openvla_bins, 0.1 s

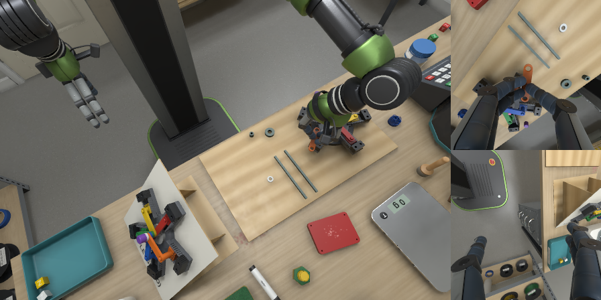R -322 -115 610, 22 63 75, 45 61 -65, 126, tips 0 -75 146, 12 74 147, -12 74 147. L 234 -36 633, 9 44 90, -93 -29 24, 0, tips 0 8 145, 12 -8 147, -12 -8 147. Base. Camera 697, -8 -42 -90

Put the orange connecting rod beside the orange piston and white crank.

128 128 128 128 128 128 255 128 128 128 128 128 128 128 128 128 140 119 131 129 138 150 0 128 128 128 128 128 128 128 128 128 128 128 128
